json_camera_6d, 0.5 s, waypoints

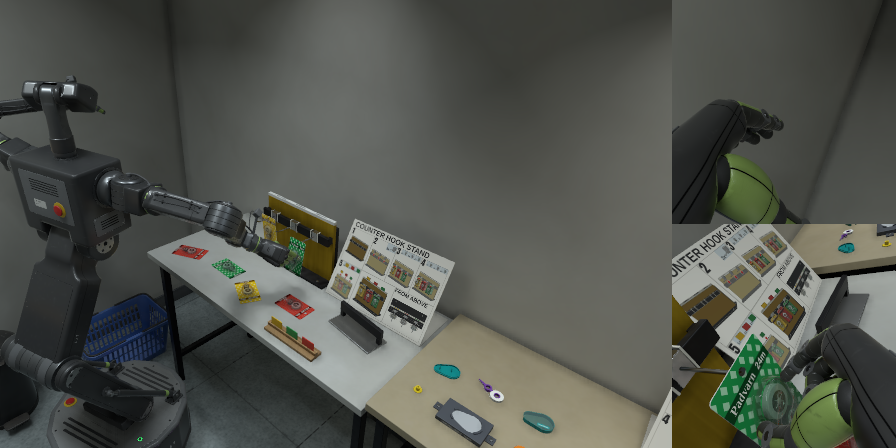R -156 111 1673, 49 24 84, 76 34 -55, 28, tips 15 17 124, 14 74 125, 6 45 63, -10 43 56, -22 42 51. L -936 -475 1817, 52 16 84, 55 68 -47, 96, tips 15 12 123, 21 -106 124, 4 -106 125, -13 -107 122, -28 -104 102. Base. Camera 1829, 5 -88 -47
{"right": {"position": [-0.156, 0.111, 1.673], "rotation": [0.421, -0.907, 0.019, 0.764, 0.344, -0.545], "gripper": 0.028, "thumb": [0.015, 0.017, 0.124], "index": [0.014, 0.074, 0.125], "middle": [0.006, 0.045, 0.063], "ring": [-0.010, 0.043, 0.056], "little": [-0.022, 0.042, 0.051]}, "left": {"position": [-0.936, -0.475, 1.817], "rotation": [0.646, -0.713, -0.272, 0.555, 0.683, -0.474], "gripper": 0.096, "thumb": [0.015, 0.012, 0.123], "index": [0.021, -0.106, 0.124], "middle": [0.004, -0.106, 0.125], "ring": [-0.013, -0.107, 0.122], "little": [-0.028, -0.104, 0.102]}, "base": [0.000, 0.000, 0.000]}

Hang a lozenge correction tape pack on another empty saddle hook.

{"right": {"position": [-0.149, 0.111, 1.683], "rotation": [0.385, -0.923, -0.018, 0.771, 0.333, -0.544], "gripper": 0.013, "thumb": [0.014, 0.030, 0.122], "index": [0.017, 0.061, 0.123], "middle": [0.006, 0.045, 0.063], "ring": [-0.010, 0.043, 0.056], "little": [-0.022, 0.042, 0.051]}, "left": {"position": [-0.936, -0.475, 1.817], "rotation": [0.646, -0.713, -0.272, 0.555, 0.683, -0.475], "gripper": 0.096, "thumb": [0.015, 0.012, 0.123], "index": [0.021, -0.106, 0.124], "middle": [0.004, -0.106, 0.125], "ring": [-0.013, -0.107, 0.122], "little": [-0.028, -0.104, 0.102]}, "base": [0.000, 0.000, 0.000]}
